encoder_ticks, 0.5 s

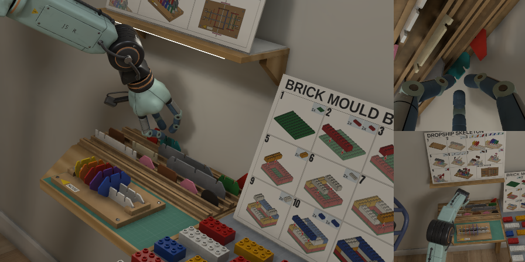R joints -9 17 85 16 34 -40, 650 147 839, 47 27 -84, 66 53 54, 16, tips 0 -16 147, 14 8 147, -14 8 146. Torso joints 23. Base. Camera 338 -958 1322, 31 87 -39, 95 -29 10
1942,2238,3018,2233,2437,1596,16,0,-16,147,14,8,147,-14,8,146,23,0,0,2048

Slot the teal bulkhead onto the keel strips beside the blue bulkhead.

1925,2257,3009,2244,2386,1693,16,0,-16,147,14,8,147,-14,8,146,23,0,0,2048
